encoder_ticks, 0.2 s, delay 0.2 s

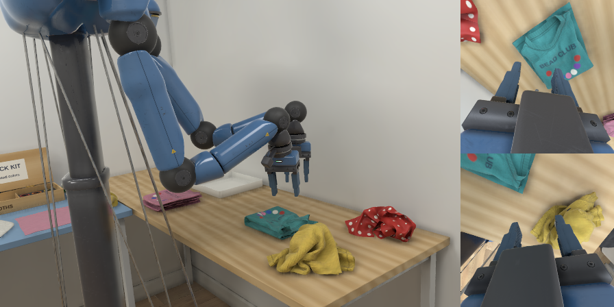R joints -16 6 110 6 -108 -43, 467 -84 985, 10 13 -99, 87 -49 2, 58. L joints -16 24 84 3 -109 -88, 546 70 977, -3 -4 -100, -96 27 2, 53. Torso joints 791. Base. Camera 163 -1291 1368, 12 97 -20, 99 -13 -7
1871,2118,3301,2118,817,1564,58,1866,2317,3007,2082,806,1042,53,791,0,0,2048

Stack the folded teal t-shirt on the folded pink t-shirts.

1827,2089,3283,2130,881,1750,58,1864,2329,2937,2048,851,855,59,790,0,0,2048
